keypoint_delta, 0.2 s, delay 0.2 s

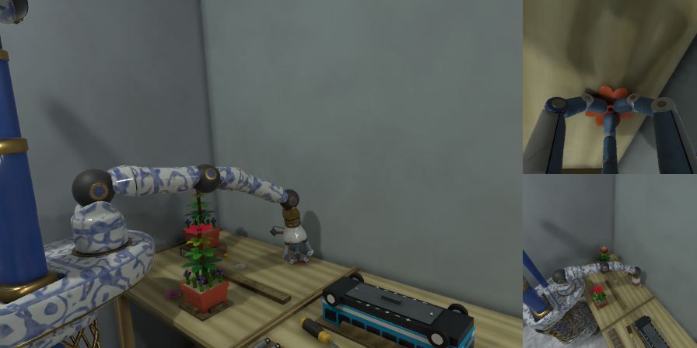R 105 595 1344, 10 99 6, 86 -12 50, 11, tips 0 -13 132, 12 8 133, -12 7 133. Base. Camera 599, -1 18 98, 100 6 0

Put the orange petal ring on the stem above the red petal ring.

R500500500509500506490502495t500502499i496497497m504497497 B500500500
